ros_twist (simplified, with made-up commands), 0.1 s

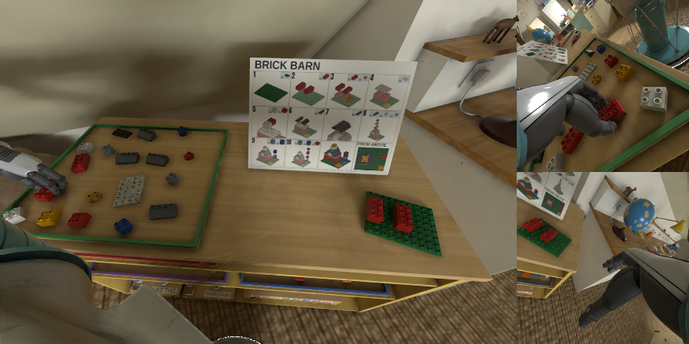R 455 -355 199, 0 0 -100, 100 0 0, 96, tips 15 -12 123, 21 106 124, 4 106 125. L 198 689 24, 0 0 -100, -47 88 0, 29, tips 15 -22 125, 22 -66 126, 4 -67 125. Base. Head 32 49. Camera 230 41 456, 56 35 -76, 53 -85 0

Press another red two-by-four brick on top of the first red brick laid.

right_twist: {linear: {x: 0.000, y: 0.000, z: 0.000}, angular: {x: 0.00, y: 0.00, z: 0.00}}
right_gripper: {position: 0.096}
right_thumb: {thumb_x: 0.000, thumb_y: 0.000, thumb_z: 0.000}
right_index: {index_x: 0.000, index_y: 0.000, index_z: 0.000}
right_middle: {middle_x: 0.000, middle_y: 0.000, middle_z: 0.000}
left_twist: {linear: {x: 0.000, y: 0.000, z: 0.000}, angular: {x: 0.00, y: 0.00, z: 0.00}}
left_gripper: {position: 0.011}
left_thumb: {thumb_x: 0.015, thumb_y: -0.111, thumb_z: -0.055}
left_index: {index_x: -0.001, index_y: 0.070, index_z: -0.033}
left_middle: {middle_x: 0.003, middle_y: 0.041, middle_z: -0.021}
cmd_vel: {linear: {x: 0.000, y: 0.000}, angular: {z: 0.00}}
head: {pan: 0.00, tilt: 0.00}
